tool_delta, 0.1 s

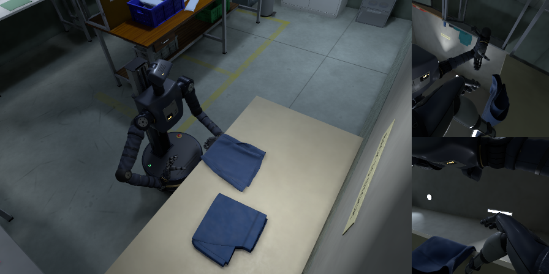R -261 1448 988, 94 -32 10, -34 -91 25, 96, tips 15 -11 123, 21 103 125, 3 104 125, -13 105 122, -28 103 103. L -37 1509 1144, 23 -57 -78, 97 8 23, 96, tips 15 10 124, 21 -104 125, 4 -104 125, -13 -105 122, -27 -100 105. Base. Camera 2147, -5 77 64, 100 7 0

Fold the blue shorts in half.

R500500500t500500501i500501500m500500500r500500499l500500500 L500500511500500500499t500499501i500501500m500500500l499497498 B500500500
